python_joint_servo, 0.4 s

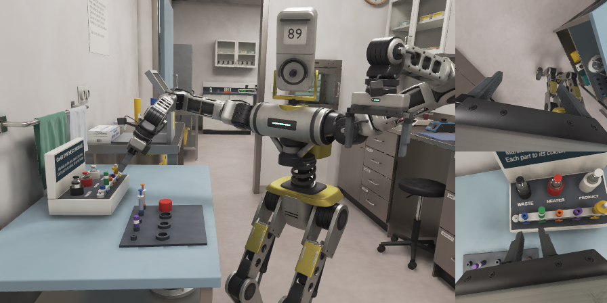R joints 114 63 -117 108 -115 76 83, 509 -373 951, 44 -32 -84, -58 -81 0, 30. L joints 5 120 15 104 124 -101 20, 324 396 1119, 0 0 -100, 0 -100 0, 110. Torso joints 356. Base. Camera 1135 682 1268, -72 -66 -21, -68 74 3
right.servo_j([1.988, 1.106, -2.035, 1.882, -2.001, 1.335, 1.452])
right.gripper.move(0.030)
left.servo_j([0.089, 2.089, 0.269, 1.818, 2.171, -1.757, 0.355])
left.gripper.move(0.110)
torso.move(0.356)
base.move(0.000, 0.000, 0.000)

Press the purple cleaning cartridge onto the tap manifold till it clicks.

right.servo_j([1.887, 0.851, -1.990, 1.800, -1.995, 1.303, 1.551])
right.gripper.move(0.031)
left.servo_j([0.090, 2.088, 0.268, 1.819, 2.170, -1.757, 0.356])
